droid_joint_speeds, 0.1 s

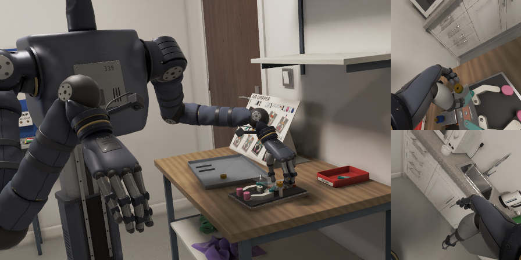R joints 27 13 -25 130 8 -115 30, 469 -133 262, 0 0 -100, 100 0 0, 96, tips 15 -12 123, 21 106 124, 4 106 125, -13 107 122, -28 104 102. L joints -51 25 51 110 75 -57 -43, 207 531 70, -1 0 -100, -100 6 1, 45, tips 15 -17 124, 24 -77 125, 6 -77 125, -10 -40 66, -21 -39 59. Torso joints 795. Base. Camera 1059 -403 524, -79 57 -20, 60 80 -9

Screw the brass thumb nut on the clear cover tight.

[0.00, 0.00, 0.00, 0.00, 0.00, 0.00, 0.00, 0.00, 0.000, 0.000, 0.000, 0.000, 0.000, 0.000, 0.000, 0.000, 0.000, 0.000, 0.000, 0.000, 0.000, 0.000, 0.000, 0.46, -0.71, -0.03, 0.55, -1.93, -0.16, 2.24, 0.53, 0.000, 0.000, 0.000, 0.000, 0.000, 0.000, 0.000, 0.000, 0.000, 0.000, 0.000, 0.000, 0.000, 0.000, 0.000, 0.000, 0.000, 0.000, 0.00]
